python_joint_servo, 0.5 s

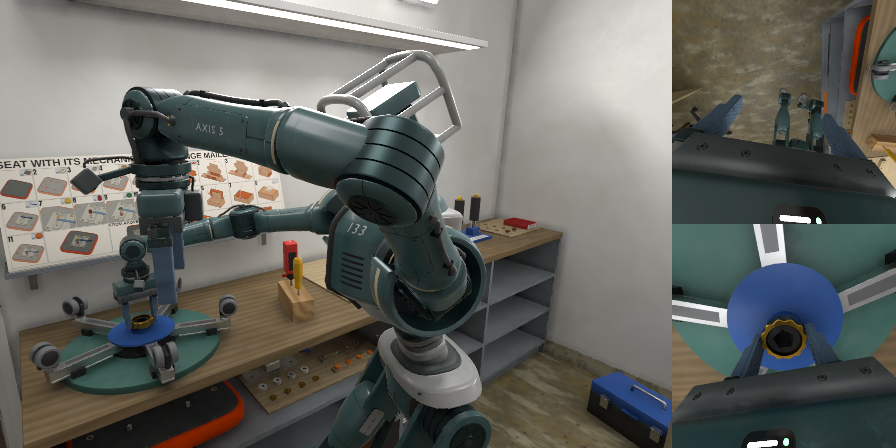R joints 80 38 -88 49 87 -82 -106, 597 -366 865, 0 0 -100, 89 46 0, 57. L joints 144 38 -120 91 130 -97 44, 430 213 1202, 0 0 -100, 0 -100 0, 110. Torso joints 383. Base. Camera 357 766 1408, -26 -93 -25, -96 26 1
right.servo_j([1.400, 0.663, -1.533, 0.857, 1.511, -1.434, -1.851])
right.gripper.move(0.057)
left.servo_j([2.516, 0.669, -2.098, 1.587, 2.270, -1.700, 0.767])
left.gripper.move(0.110)
torso.move(0.383)
base.move(0.000, 0.000, 0.000)

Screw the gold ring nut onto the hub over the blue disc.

right.servo_j([1.394, 0.665, -1.528, 0.859, 1.509, -1.433, -0.753])
right.gripper.move(0.048)
